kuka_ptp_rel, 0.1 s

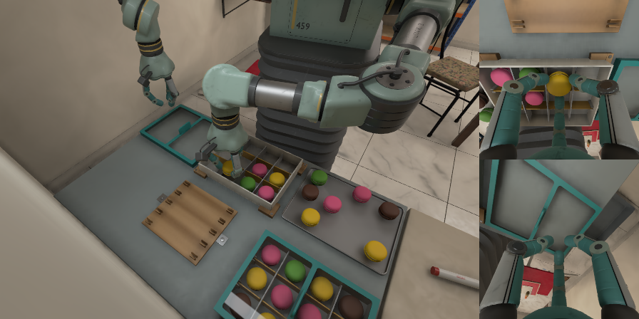R joints 107 83 -115 133 -125 99 -56, 318 -387 119, 0 0 -100, -23 -97 0, 21, tips 0 -19 147, 16 9 146, -16 9 147. L joints 79 -4 -92 83 -135 106 -18, 438 -120 60, 0 0 -100, 31 -95 0, 38, tips 0 26 147, 23 -13 147, -24 -13 147. Torso joints 463. Base. Camera 801 77 553, -60 -28 -75, -40 92 -2

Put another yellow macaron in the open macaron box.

R: PTP_REL {A1 0.00, A2 0.07, A3 -0.01, A4 -0.02, A5 0.00, A6 -0.01, A7 -0.08}
R: GRIP(21.5)
L: PTP_REL {A1 -0.23, A2 -0.04, A3 -0.11, A4 -0.11, A5 -0.15, A6 -0.15, A7 0.03}
L: GRIP(22.8)
